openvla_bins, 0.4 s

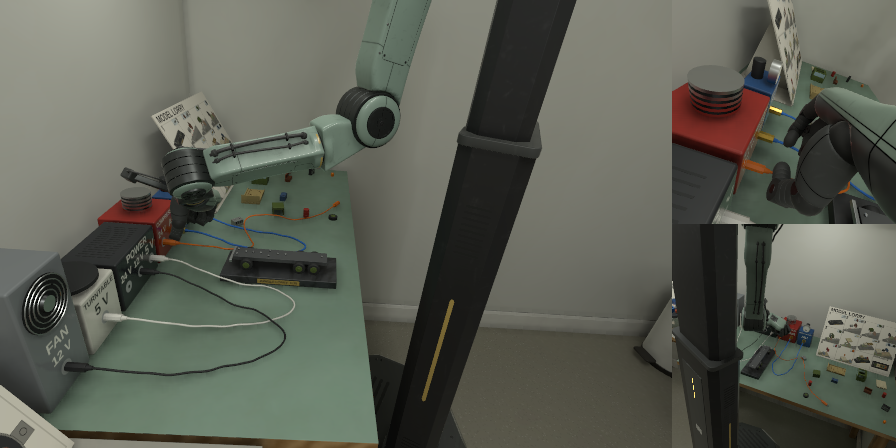R -342 12 847, -40 74 54, 10 -55 83, 13, tips 22 34 129, 23 78 131, 8 53 84, -13 49 76. Base. Camera 1263, 9 -88 -46

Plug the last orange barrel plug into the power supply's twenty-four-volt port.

148 87 152 125 147 171 28 128 128 128 128 128 128 128 128 130 128 128 130 128 128 128
